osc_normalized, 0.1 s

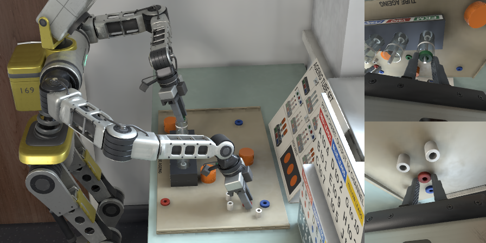R 601 -396 24, 38 -6 -92, 16 99 0, 27. L 416 -100 145, 28 -9 -96, 31 95 0, 28. Base. Camera 408 -1763 1214, 0 84 -55, 100 -3 -3

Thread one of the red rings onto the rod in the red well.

[0.000, 0.000, 0.000, 0.000, 0.000, 0.000, 0.59, 0.000, 0.000, 0.000, 0.000, 0.000, 0.000, 0.30, 0.000, 0.000, 0.000]
